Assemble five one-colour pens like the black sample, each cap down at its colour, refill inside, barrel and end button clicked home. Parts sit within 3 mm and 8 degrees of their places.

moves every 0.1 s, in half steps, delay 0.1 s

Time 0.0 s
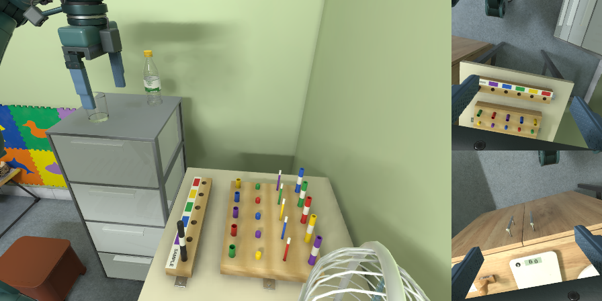C534 R427564205500600500511500599110e368516161 L441548367500600500512500599110e378509405

hold
R500494500 L500494500
R500482500e500482500 L500482500e500482500
R500464500e500464500 L500464500e500464500
R500452500e500454500 L500452500e500454500
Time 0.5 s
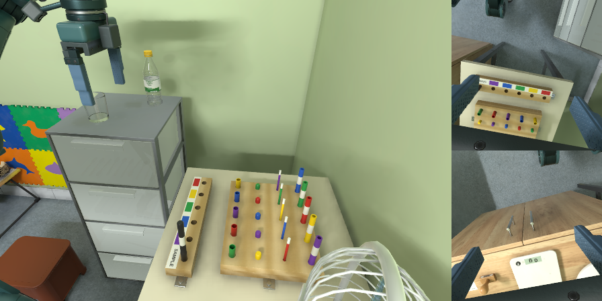C534 R427559205500600500511500599110e368512162 L441544367500600500512500599110e378505405

R500448500e499454502 L500448500e501454498
R500452500e499456502 L500452500e501456498
R500458500e500458500 L500458500e500458500
R500462500e500458500 L500462500e500458500
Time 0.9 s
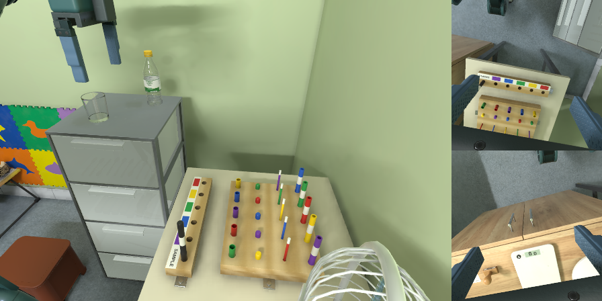C534 R427549205500600500511500599110e368503162 L441534367500600500512500599110e378496405

R500470500e501462498 L500470500e500462504
R500484500e502476496 L500484500e500478504
Le499492502
hold
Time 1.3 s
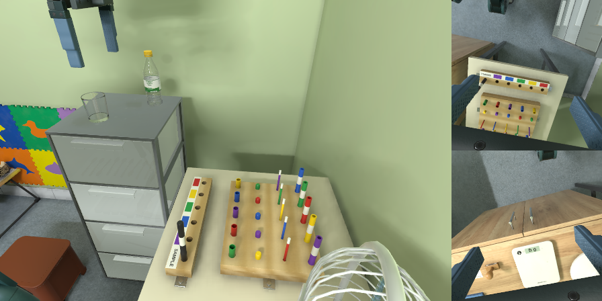C534 R427545205500600500511500599110e368497161 L441530367500600500512500599110e378491406

hold
hold
hold
L500500500 B501503497
B502509491
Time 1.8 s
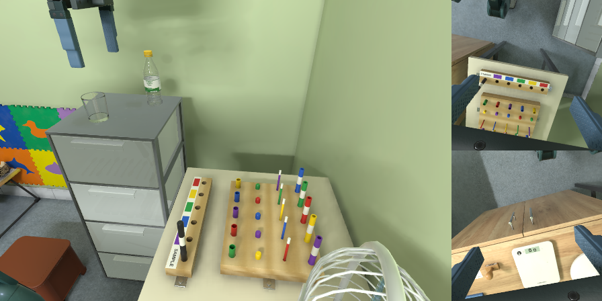C534 R427545205500600500511500599110e368497162 L441530367500600500512500599110e378491406

B504516484
B506522478
B508527473
B510531469
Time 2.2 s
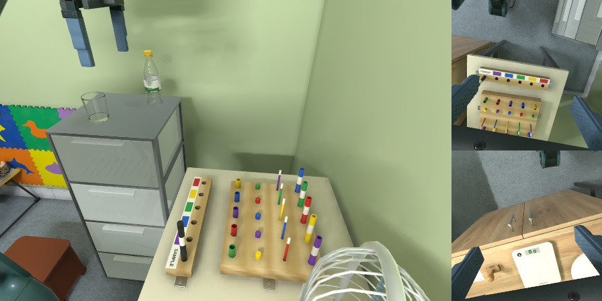C534 R426545209500600500516500599110e363497170 L448530369500600500517500599110e389491413

B511533466
B511535464
B510535464
B510533466
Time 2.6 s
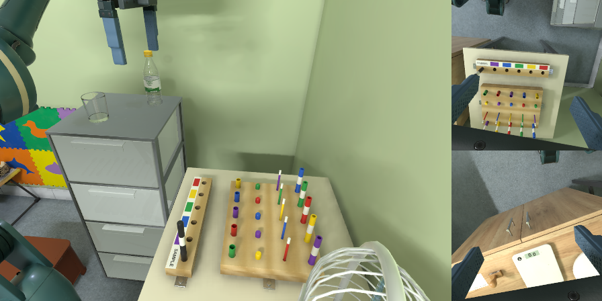C534 R424545216500600500526500597110e357497184 L462530374500600500527500596110e408491423

B509530469
B508526473
B506521478
B505515485
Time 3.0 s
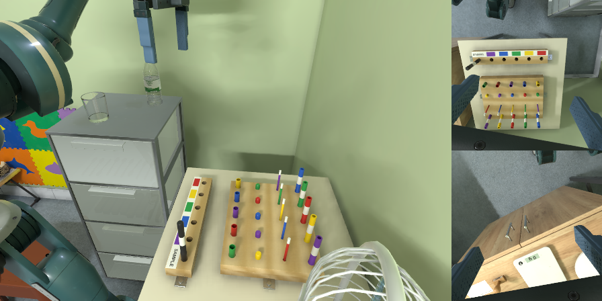C534 R423545223500600499534500594110e354497195 L475530376500600500535500594110e424491429

B503508492
hold
hold
hold
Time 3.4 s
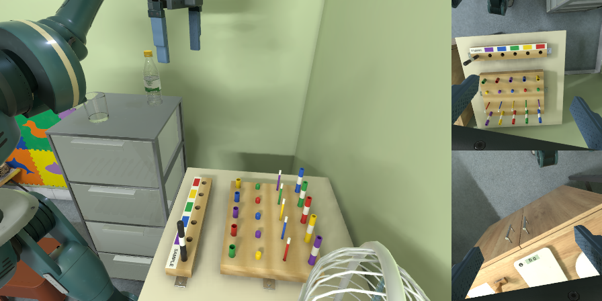C534 R423545224500600499536500593110e354497197 L478530377500600500537500593110e427491430

hold
hold
hold
L501502504498496500500
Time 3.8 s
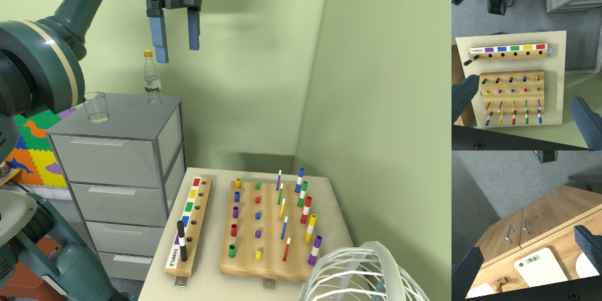C534 R423545224500600500536500593110e354497197 L478530377500600500537500593110e427491430

L504506511496490499500
L509510520494484499500
L514514526492478501500
L517522531490470500500
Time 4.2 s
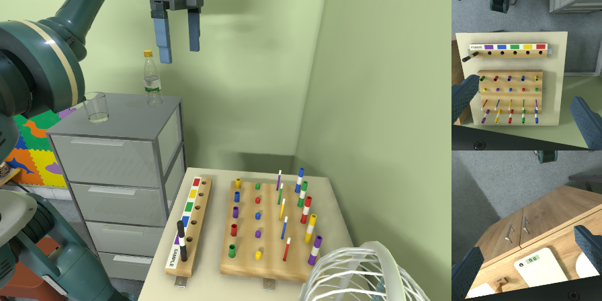C534 R423545224500600500536500593110e354497197 L479531379501600496529503596110e426495433

L519530535488466502500e502550529
L521538536487462504500e505562531
L525548532487458506500e510568530
L528556527487458508500e516572525
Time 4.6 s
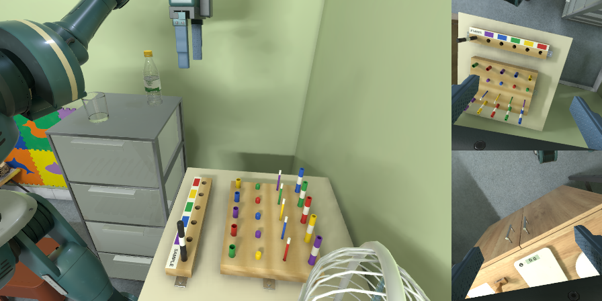C534 R423545224500600500536500593110e354498197 L483538387501599487503513599110e427507440

L530562517486458510500e523576520
L532568505488460512500e532578513
L534572491492462515500e544576505
L534572477494464515500e551570496
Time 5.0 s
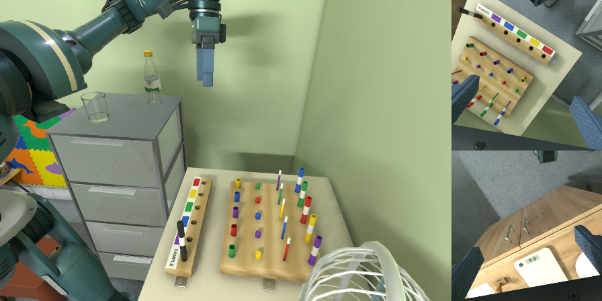C534 R423545224500600500536500593110e354497197 L490552389498597477472522594110e433523443

L536570463498468514500e556566488
L536564453502472512500e564560478
Re502500500 L533558444506476513500e569550470
L532552438509478509500e568538466
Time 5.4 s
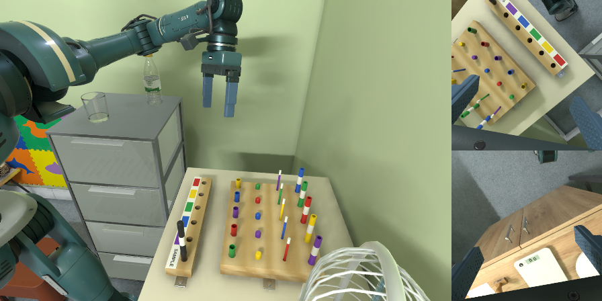C534 R423545224500600500536500593110e354498197 L496564383494597475451519585110e443534440

L532542434514480504500e571522460
L528536436516482502500e568510456
L525526443516484498500e557504458
L522520449517486497500e553496458
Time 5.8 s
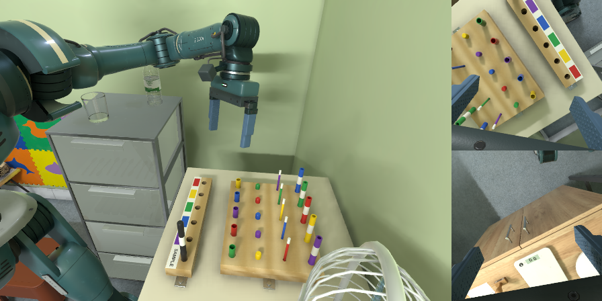C534 R423545224500600499536500593110e354498197 L503575368492598483437508578110e460540430

L521514455517488495500e544492462
L518508462515490492500e538486465
L515506470513492492500e531484470
L512502478511492494500e524488475
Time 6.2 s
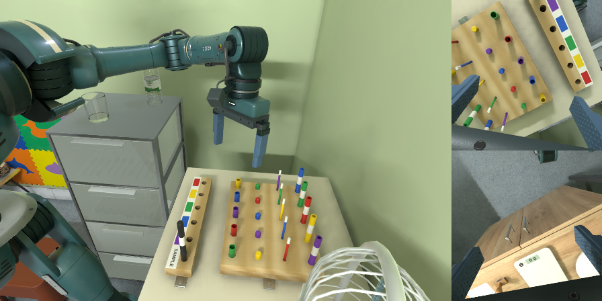C534 R423545224500600499536500593110e354498197 L508577359497600495431502573110e469537422

L508500485507494495500e517494482
L505500493505498497500e509496491
Le503498496
hold
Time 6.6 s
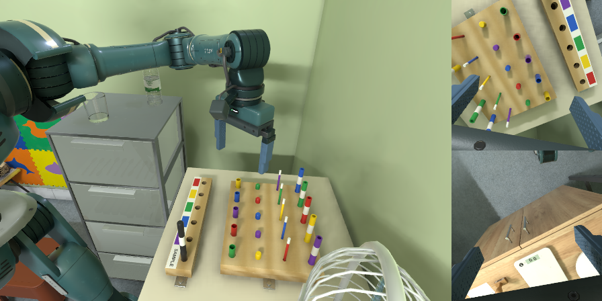C534 R423545224500600500536500593110e354497197 L509578356500600500429500570110e471536419

hold
L500500498
L500504498500500500460
L498526500500500500460
L494554499500500500460
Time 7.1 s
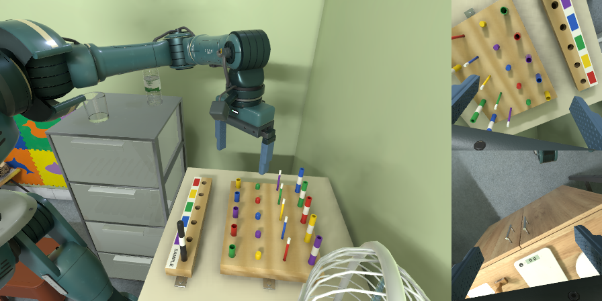C534 R423545224500600500536500593110e354497197 L509578356500600500429500570101e471537419

L494580499498500500460
L496594499498500500460
L500598500500500500460
L500590500500500500460
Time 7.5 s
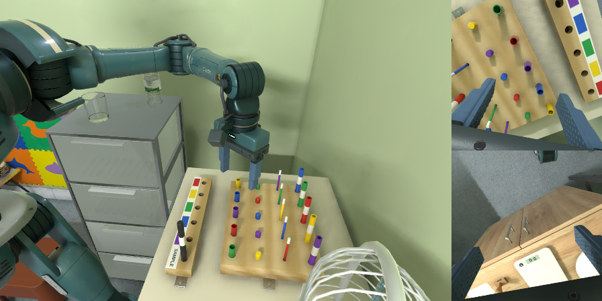C534 R423545224500600500536500593110e354497197 L508596356500600500429500570065e470542420

L500572500
L500550500e500506500
L500526500
hold
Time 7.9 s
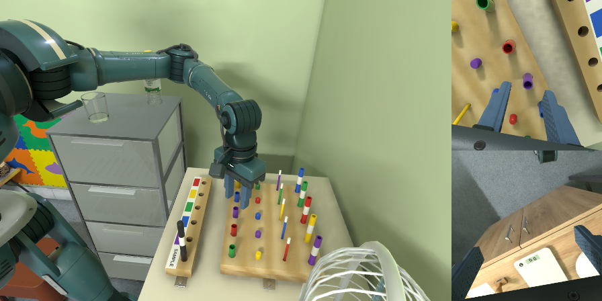C534 R423545224500600500536500593110e354498197 L508610356500600500429500570030e470545420

hold
L500512502
L499526506
L499532506
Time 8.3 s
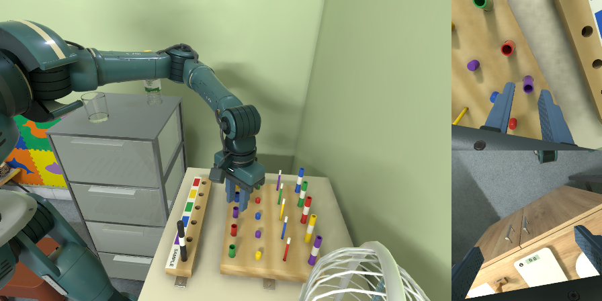C534 R423545224500600500536500593110e354498197 L508612356500600500429500571030e470545420

L500530502500500500493
L500522500
L500514500
L500506498
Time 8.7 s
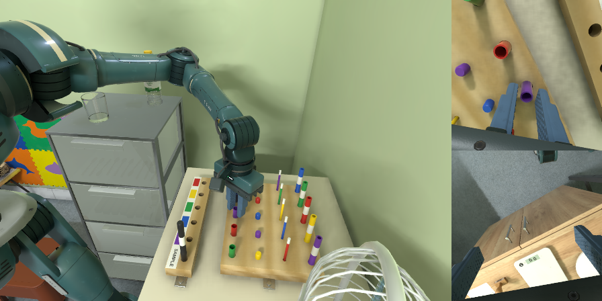C534 R423545224500600500536500593110e354498197 L508617357500600500429500571023e470547420

hold
L500500500
L500500500500500500477
hold
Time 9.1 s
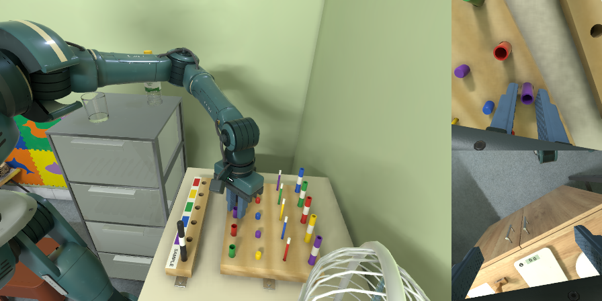C534 R423545224500600500536500593110e354498197 L508618356500600500429500571017e470547419

L500500500
hold
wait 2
L498474500
L491450495
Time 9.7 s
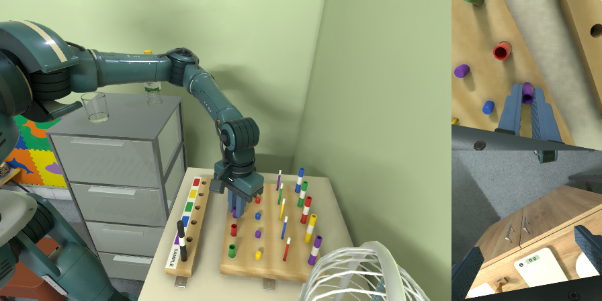C534 R423545224500600500536500593110e354498197 L508617356500600500429500571013e470546420

L467446479
L441460463
L421476449
L412490444
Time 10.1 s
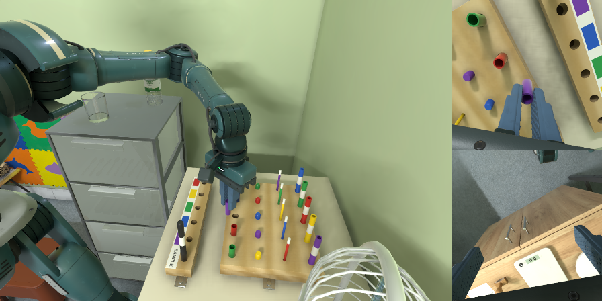C534 R423545224500600500536500593110e354498197 L499607351500600500429501570013e470545420

L415506446498502500500
L428518454
L454530471
L482534487
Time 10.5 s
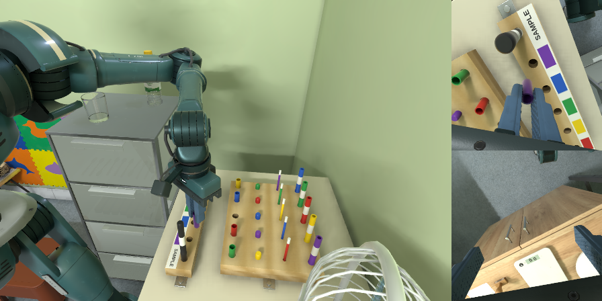C534 R423545224500600500536500593110e354498197 L483609340501600499430501571013e473548415

L496524497
hold
hold
L500500500
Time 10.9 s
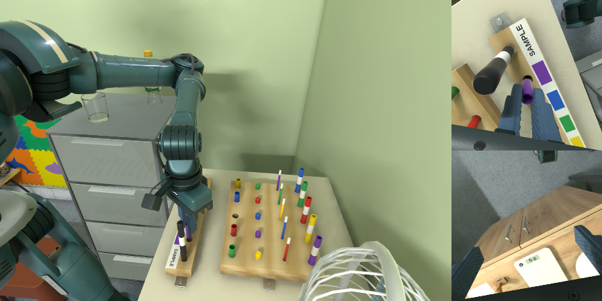C534 R423545224500600499536500593110e354498197 L481613339500600499430501571013e473549415

L500502500
L500508502
L500514502
L500516502
L500518500
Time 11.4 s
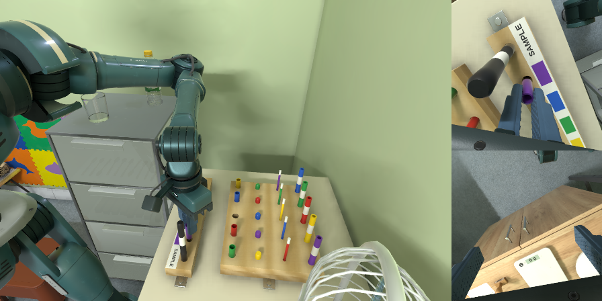C534 R423545224500600500536500593110e354498197 L481615340500600499430501571013e473550415

L500524500
L500526500
L500522500
L500514498e503500496
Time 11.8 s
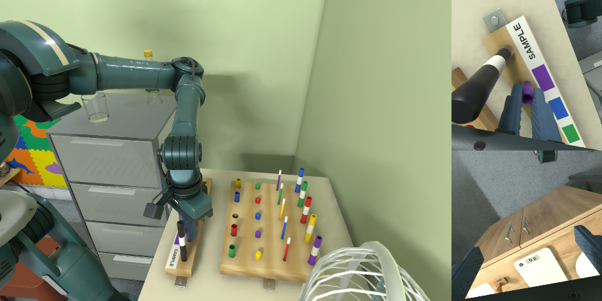C534 R423545224500600500536500593110e354498197 L481620340500600499430501571013e473552414

L500508500e503496496
L500502500
hold
hold
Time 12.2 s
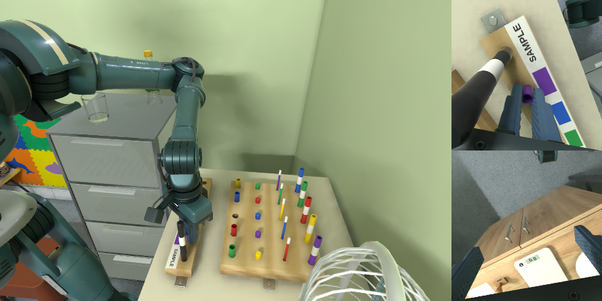C534 R423545224500600500536500593110e354498197 L481621340500600499430501571013e473551414

L500502500500500500517
hold
hold
hold
hold
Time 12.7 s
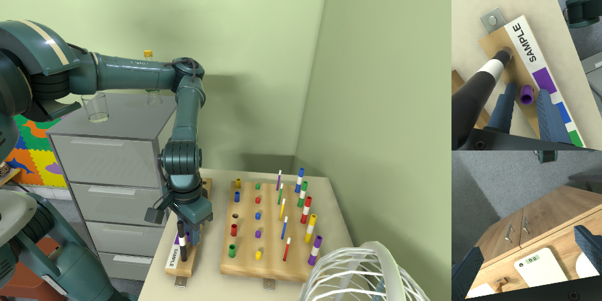C534 R423545224500600500536500593110e354498197 L481621340500600499430501571030e473552414

hold
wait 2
L502470502
L507442509
L524432526
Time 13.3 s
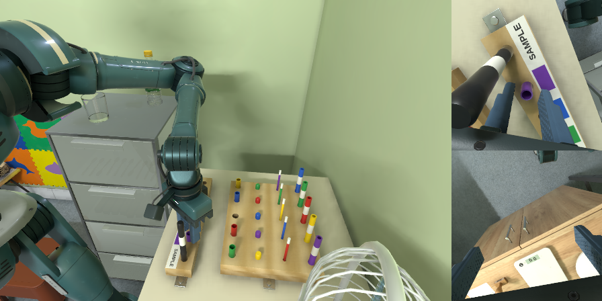C534 R423545224500600500536500593110e354497197 L482615340500600498430501571030e473549415

L541440547
L559458564
L567478575500500502500
L573488578
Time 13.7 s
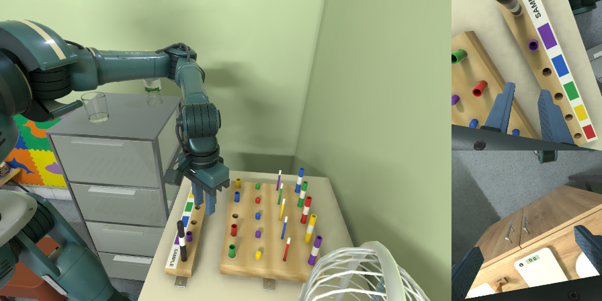C534 R423545224500600500536500593110e354498197 L493606353500600498430501571030e466544424

L571492578
L566502571
L555514561
L535528538
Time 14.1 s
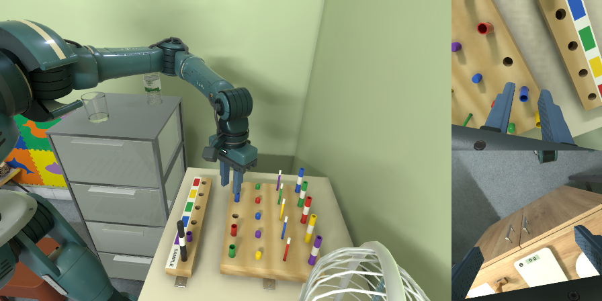C534 R423545224500600500536500593110e354498197 L507606368500600498430501571030e462542428

L516534517
L504524503
hold
hold
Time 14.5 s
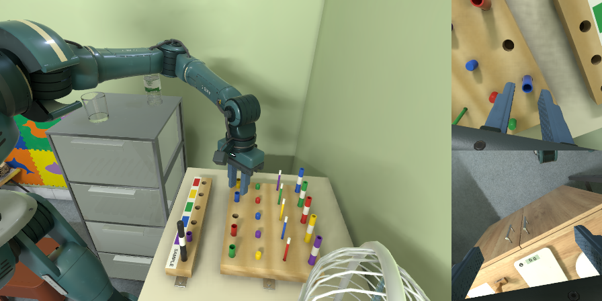C534 R423545224500600500536500593110e354498197 L509611370500600499430501571030e462543428

hold
hold
L500518502
L499534504500500500493
L500536502
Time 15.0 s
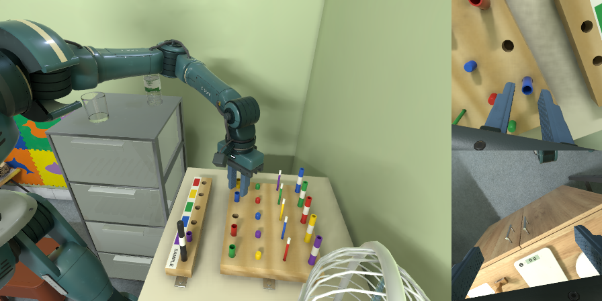C534 R423545224500600500536500593110e354498197 L509613370500600499430501571029e462544428

L500524500
L500512500
hold
hold
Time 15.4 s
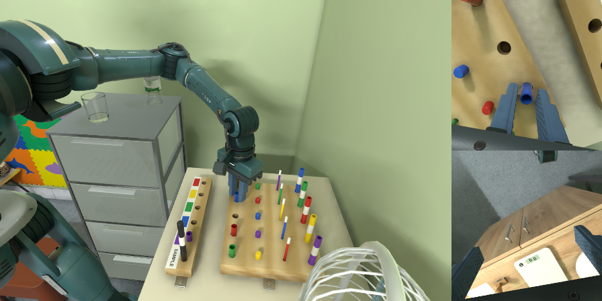C534 R423545224500600500536500593110e354498197 L509618370500600499430501571023e462545427

L500500500500500500477
hold
hold
hold
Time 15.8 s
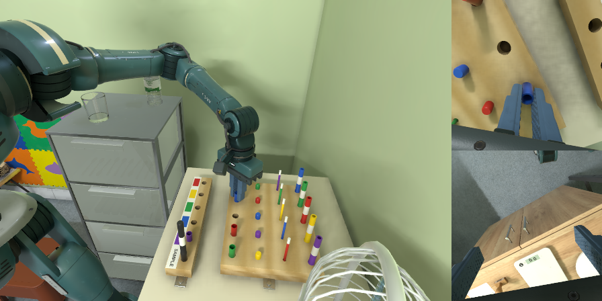C534 R423545224500600500536500593110e354498197 L509618370500600499430501571013e462545427

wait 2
L498472498
L491448495
L465446478
L440462458e497484506
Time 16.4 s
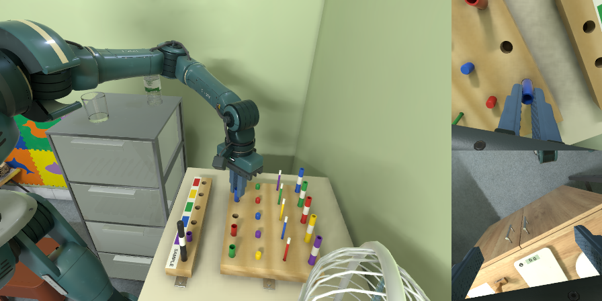C534 R423545224500600500536500593110e354497197 L508611369500600499430501571013e461543429

L419478445
L412490440
L416506442
L429518451
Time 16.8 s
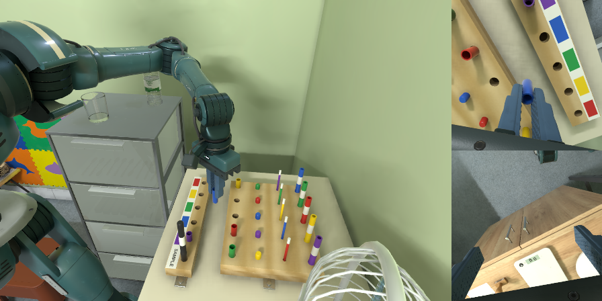C534 R423545224500600500536500593110e354498197 L491607358501600499430501571013e463543427

L454530469
L480534485
L494524497
L500510500
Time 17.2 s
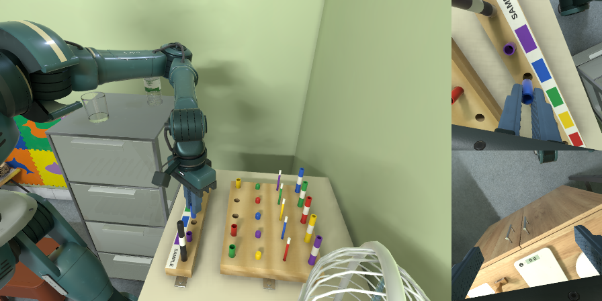C534 R423545224500600499536500593110e354498197 L482613352500600499430501571013e465546425

hold
hold
L500506502
L500512502
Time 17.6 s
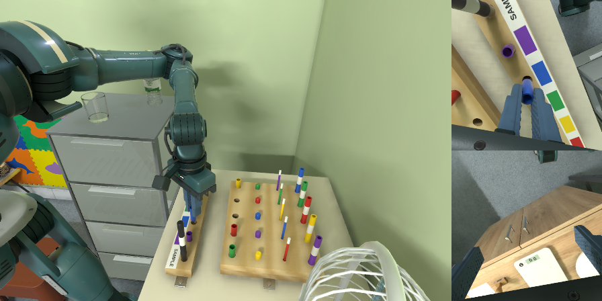C534 R423545224500600500536500593110e354498197 L483614352500600498430501571013e465546425

L502518500
L502520500
L500522500
L500524500
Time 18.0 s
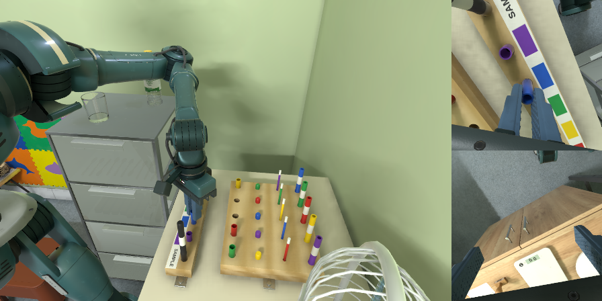C534 R423545224500600500536500593110e354498197 L483618352500600498430501571013e465547425

L500522500
L500516500
hold
hold
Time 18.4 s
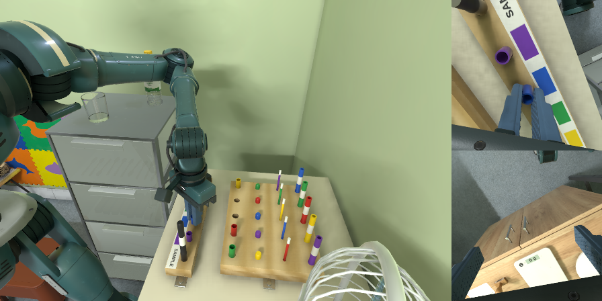C534 R423545224500600500536500593110e354498197 L482621352500600498430501571013e465548424

hold
L500500500500498500517
hold
hold
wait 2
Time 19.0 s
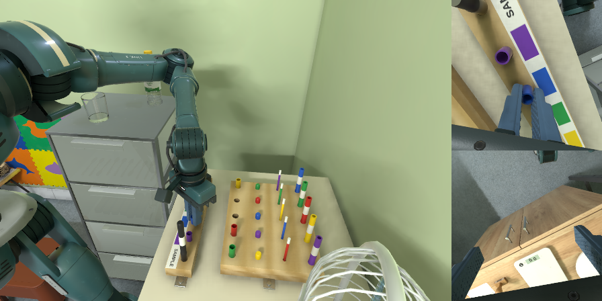C534 R423545224500600500536500593110e354498197 L482621352500600498429501571013e465548424

hold
hold
hold
hold
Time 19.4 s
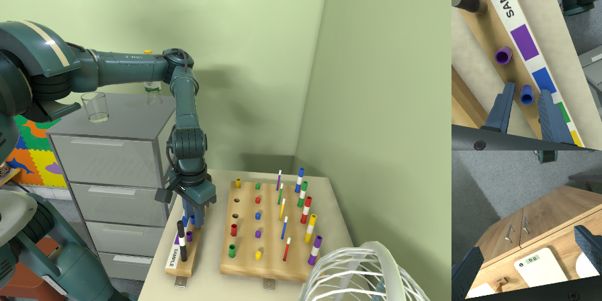C534 R423545224500600500536500593110e354498197 L482621352500600498429501571030e465548424

hold
L505468497
L509438491
L529428470
L548438449
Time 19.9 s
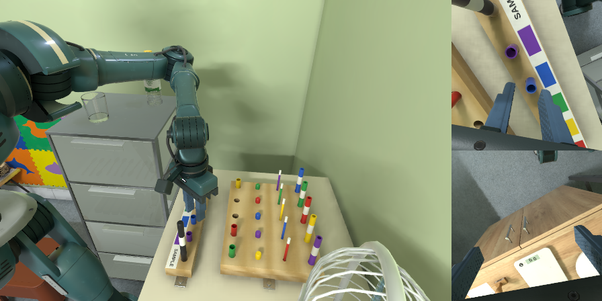C534 R423545224500600499536500593110e354498197 L485611350500600498429501570030e467546423

L567458431
L575478423e559498420
L572496424
L563508435
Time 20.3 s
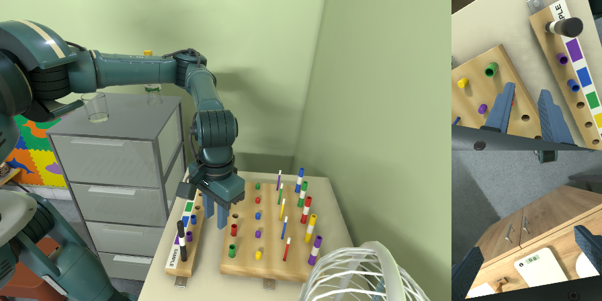C534 R423545224500600499536500593110e354497197 L500605334499600499429501571030e479546407

L541526458
L521534481
L507526497
hold
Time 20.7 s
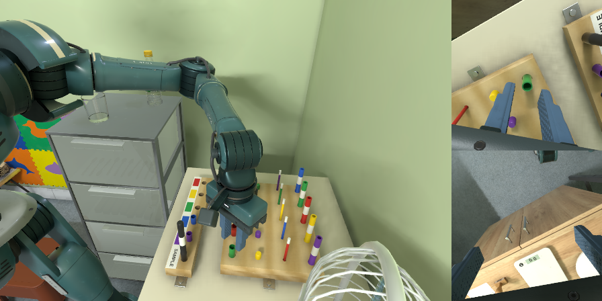C534 R423545224500600499536500593110e354497197 L506611329499600499429501571030e482549400

hold
hold
L500520500
L500536502500500500493
L498536502
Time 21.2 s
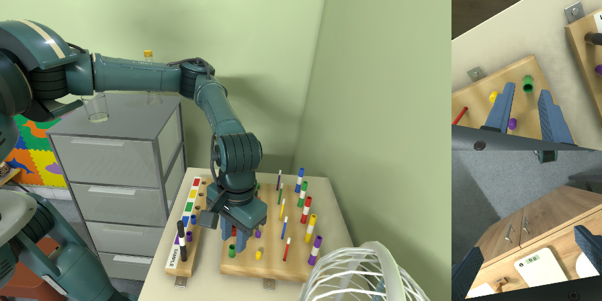C534 R423545224500600500536500593110e354498197 L506613329500600498429501571029e481550400

L500522500
L500512500
hold
hold
